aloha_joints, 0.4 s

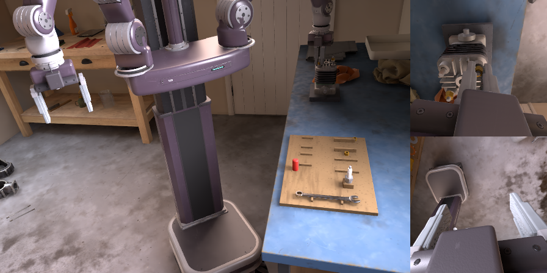R joints 42 11 7 118 0 45 -42, 301 -405 365, 0 0 -100, 0 -100 0, 94. L joints 97 43 16 95 0 26 -149, 9 597 174, 0 0 -100, -78 -62 0, 12. Torso joints 857. Base. Camera 1156 -324 706, -82 26 -51, 37 92 -13
[1.697, 0.756, 0.279, 1.659, 0.004, 0.451, -2.597, 0.13, 0.735, 0.184, 0.122, 2.058, 0.000, 0.779, -0.735, 1.00, 0.857, 0.000, 0.000, 0.000]

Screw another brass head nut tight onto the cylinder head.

[1.701, 0.759, 0.280, 1.648, 0.001, 0.459, -2.911, 0.00, 0.736, 0.182, 0.122, 2.060, 0.000, 0.779, -0.736, 1.00, 0.857, 0.000, 0.000, 0.000]
